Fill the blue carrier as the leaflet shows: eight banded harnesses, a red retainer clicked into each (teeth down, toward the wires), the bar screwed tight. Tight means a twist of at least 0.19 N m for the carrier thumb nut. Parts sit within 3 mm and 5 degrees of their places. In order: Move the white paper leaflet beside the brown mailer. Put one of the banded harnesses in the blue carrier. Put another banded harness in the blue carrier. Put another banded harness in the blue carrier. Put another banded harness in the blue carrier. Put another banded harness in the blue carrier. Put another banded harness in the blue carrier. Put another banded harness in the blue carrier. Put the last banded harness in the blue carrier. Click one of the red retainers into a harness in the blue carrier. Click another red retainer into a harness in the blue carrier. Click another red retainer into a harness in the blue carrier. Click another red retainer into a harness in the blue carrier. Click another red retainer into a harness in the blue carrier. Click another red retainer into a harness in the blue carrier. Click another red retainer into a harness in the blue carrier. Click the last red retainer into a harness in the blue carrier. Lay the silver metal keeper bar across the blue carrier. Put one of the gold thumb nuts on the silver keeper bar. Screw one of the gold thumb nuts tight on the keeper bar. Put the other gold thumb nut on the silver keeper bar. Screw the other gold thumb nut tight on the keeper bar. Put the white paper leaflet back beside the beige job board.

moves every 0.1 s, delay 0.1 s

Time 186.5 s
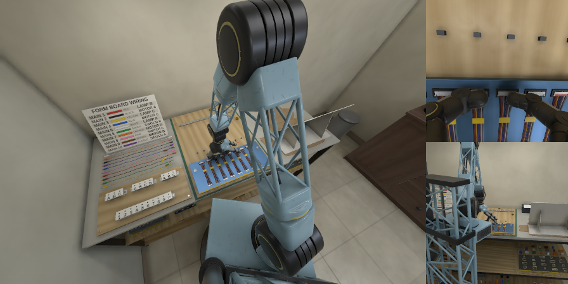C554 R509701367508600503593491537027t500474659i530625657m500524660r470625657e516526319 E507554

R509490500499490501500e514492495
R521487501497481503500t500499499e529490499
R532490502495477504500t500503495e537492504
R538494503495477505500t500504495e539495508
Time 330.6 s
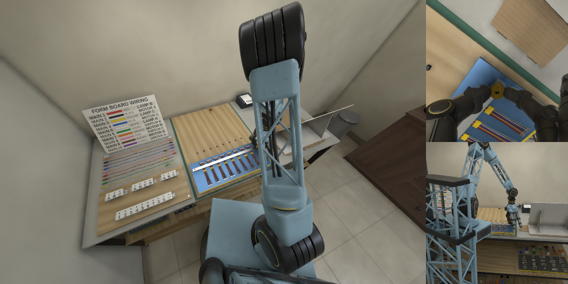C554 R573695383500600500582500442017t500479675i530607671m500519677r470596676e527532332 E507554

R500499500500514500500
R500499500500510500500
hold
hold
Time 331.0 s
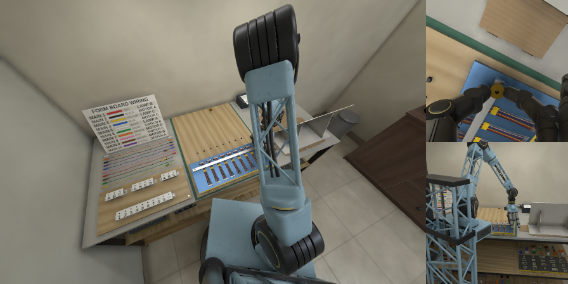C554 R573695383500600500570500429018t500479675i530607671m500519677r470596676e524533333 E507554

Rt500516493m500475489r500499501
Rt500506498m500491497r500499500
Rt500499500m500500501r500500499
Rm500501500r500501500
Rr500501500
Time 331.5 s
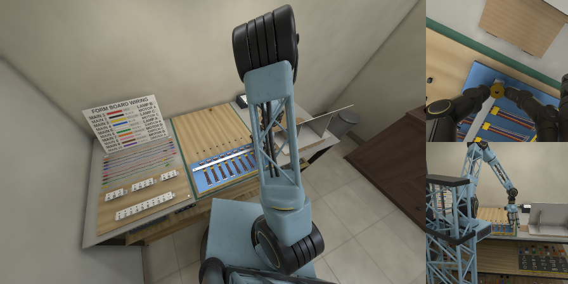C554 R573695383500600500570500429021t500477675i530607671m500521678r470595676e524533333 E507554

Rt500499500m500500499
Rt500497499m500502499
Rt500496499m500503499
Rt500497500m500503500
Ri500507495r500512494
Rt500498501m500502501r500517491
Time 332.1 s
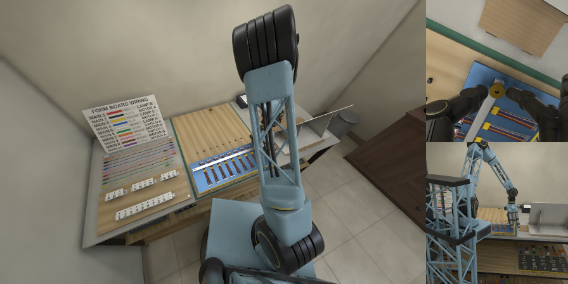C554 R573695383500600500570500428028t500473675i530607671m500524677r470596676e524533333 E507554

Ri500513490r500516490
Ri500510492r500514490
R500499500i500509493r500512490
R500498500t500499500i500506495r500509492
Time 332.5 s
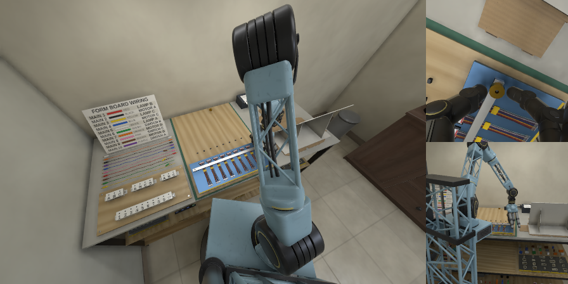C554 R573695383500600500570500428031t500472676i530619662m500526678r470615665e524533333 E507554

R500495500r500506495
R500493499500498500500
R497488494500488500500
R492483487500477500500
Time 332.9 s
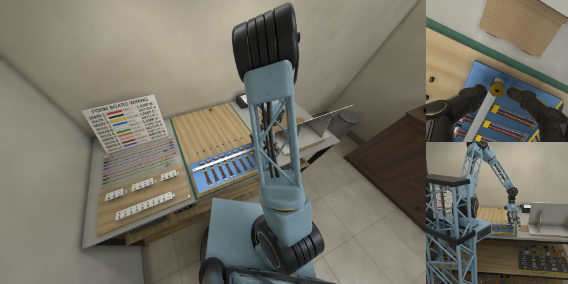C554 R573693383500600500570500429032t500471676i530624658m500526678r470625657e524532332 E507554

R484476475500469500500
R478472465500465500500
R470470462500463500500
R464472469500462500500
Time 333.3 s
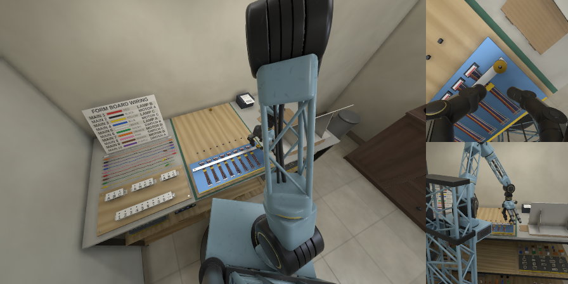C554 R567684374500600500592500461032t500471676i530624657m500526678r470625657e527522318 E507554

R459481495499460500500
R457491522499459500500
R462501544499458500500
R467507551499457500500e491518530
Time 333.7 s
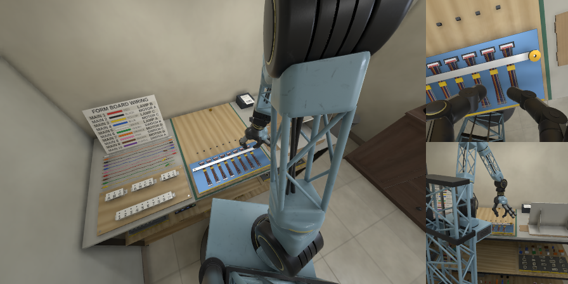C554 R552676371500600501599500515032t500471676i530625657m500526678r470625657e528515305 E507554

R472509553500455500500e494520535
R472510555500454501500e498521535
R472509555501454501500
R472509554501454501500
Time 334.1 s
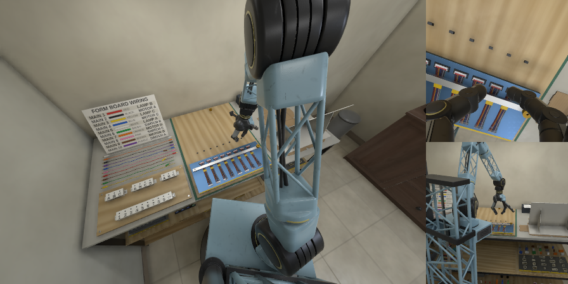C554 R540679392501600500571500570032t500471676i530625657m500526678r470625657e525522317 E507554

R472509555501454501500
R473509555501454501500
R473510555501454501500
R472510555501453501500
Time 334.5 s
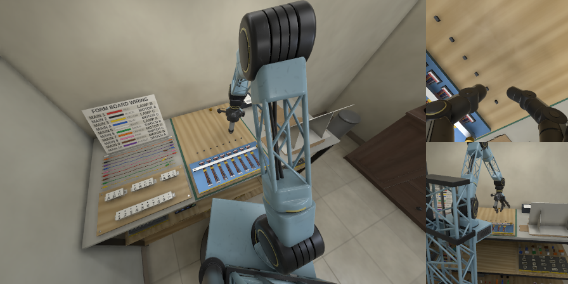C554 R528682413501600499514501599032t500471676i530625657m500526678r470625657e527531331 E507554

R472510555501454501500
R473510555501455501500
R473509554501455501500
R473509555501456501500
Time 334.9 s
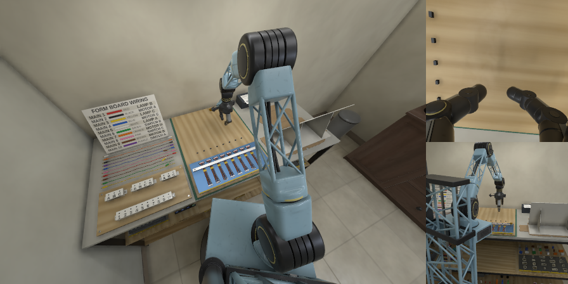C554 R517686435500600499451501587032t500471676i530625657m500526678r470625657e530544346 E507554

R473510555501457501500
R473510554501459501500
R474509551502462501500
R476509548502466501500
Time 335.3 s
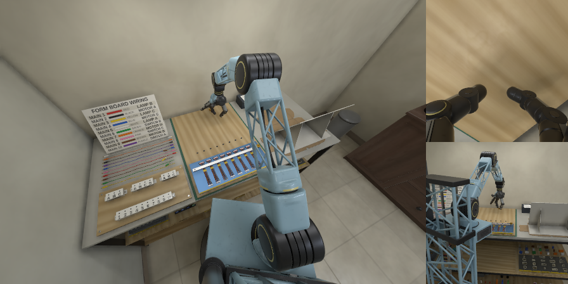C554 R506690457500600499410501543032t500471676i530625657m500526678r470625657e532563360 E507554

R479509542502470501500
R481509537501473500500
R483507533501475500500
R487508527501474500500
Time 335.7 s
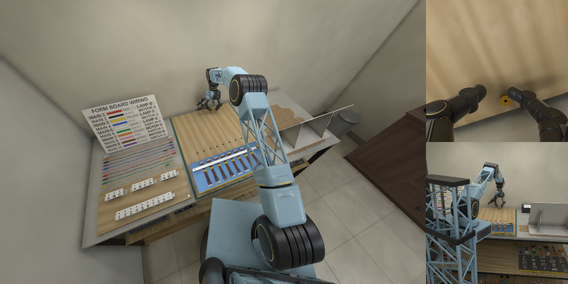C554 R497693474500600499400500499032t500471676i530625657m500526678r470625657e530585370 E507554

R491510520501473501500
R495508511501479500500
R497504505501490500500
hold
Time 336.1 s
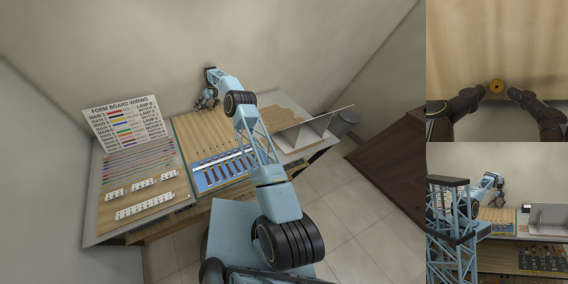C554 R493696483500600499406499465032t500471676i530625657m500526678r470625657e526604374 E507554

hold
hold
hold
R501504498
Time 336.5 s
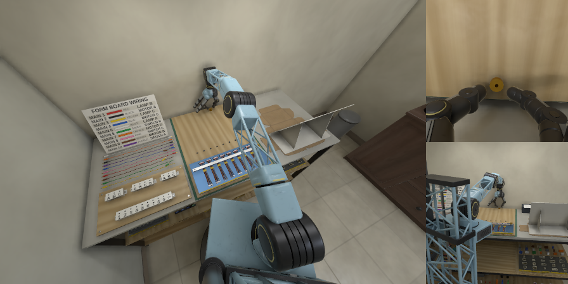C554 R493697483500600500407500463032t500471676i530625657m500526678r470625657e526604375 E507554

R502508497
R502511498
R501509500
R500507500
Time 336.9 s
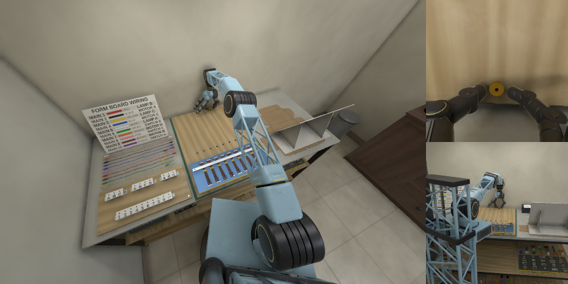C554 R493699482500600500407500463032t500471676i530625657m500526678r470625657e527603375 E507554

hold
hold
hold
Rt500503500m500498500
Rt500506500m500494500
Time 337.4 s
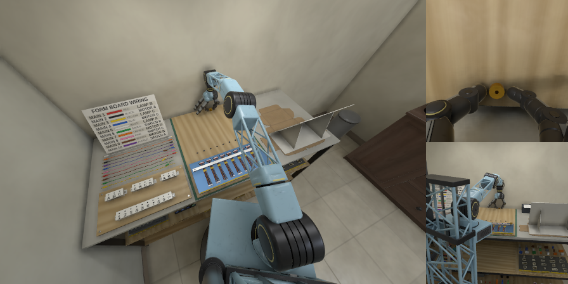C554 R493701482500600500407500463032t500471676i530625657m500526678r470625657e526605375 E507554

Rt500509500m500491500
Rt500502500m500497500r500499501
Rt500504499i500497502m500493498r500495504
Rt500507497i500493506m500488495r500493506
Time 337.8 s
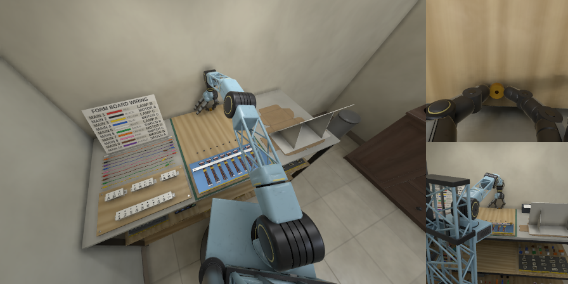C554 R493701482500600500407500463022t500476676i530624657m500521678r470624657e526604375 E507554

Rt500509497i500493506m500487495r500492506
Rt500510497i500492506m500487496r500492506
Ri500492506r500492506
Ri500492506r500492505
